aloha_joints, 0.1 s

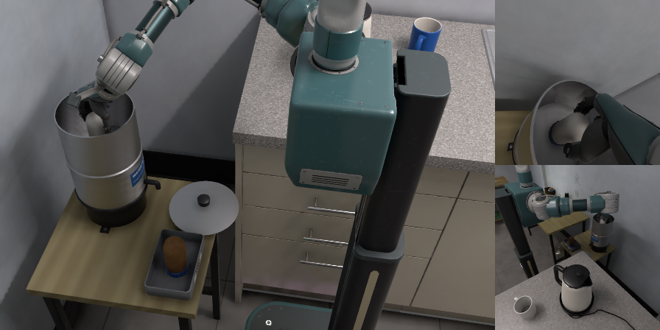R joints 98 40 -115 108 53 -81 112, 563 -149 291, -1 0 -100, 82 -57 0, 57, tips 15 11 124, 24 82 126, 7 82 125, -10 40 61, -22 40 55. Torso joints 770. Base. Camera 84 771 1189, 9 -68 -72, -99 -15 2
[1.714, 0.691, -2.006, 1.888, 0.932, -1.406, 1.946, 0.59, 0.015, 0.011, 0.124, 0.024, 0.082, 0.126, 0.007, 0.082, 0.125, -0.010, 0.040, 0.061, -0.022, 0.040, 0.055, 0.770, 0.000, 0.000, 0.000]

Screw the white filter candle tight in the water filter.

[1.755, 0.835, -2.063, 1.948, 0.854, -1.041, 1.494, 0.58, 0.015, 0.011, 0.124, 0.024, 0.082, 0.126, 0.007, 0.082, 0.125, -0.010, 0.040, 0.063, -0.021, 0.040, 0.058, 0.771, 0.000, 0.000, 0.000]
